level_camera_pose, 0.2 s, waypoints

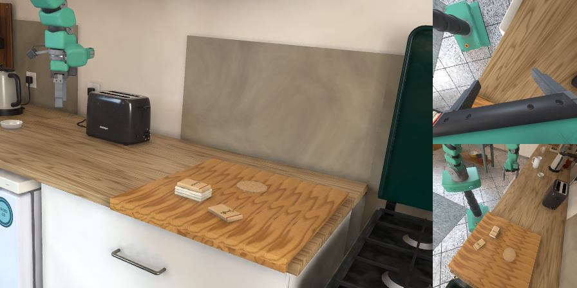R -458 232 1301, 0 100 0, -25 0 97, 110. Camera 1387, 2 25 97, 100 -9 0
R386558575500600500475500597110

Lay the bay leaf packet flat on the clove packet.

R398558569505600505468497595110
